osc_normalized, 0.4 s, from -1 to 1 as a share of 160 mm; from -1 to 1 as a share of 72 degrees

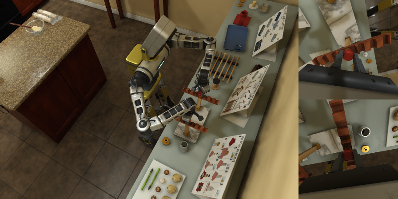R 420 -225 250, 0 0 -100, 2 -100 0, 31. L 412 6 251, 0 0 -100, -83 55 0, 31. Base. Camera 633 -856 1572, -33 42 -84, 87 49 -10

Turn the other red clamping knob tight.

[0.000, 0.000, -0.001, -0.001, 0.001, -0.565, 0.66, 0.001, 0.001, -0.001, 0.003, 0.003, -0.611, 0.65, 0.000, 0.000, 0.000]
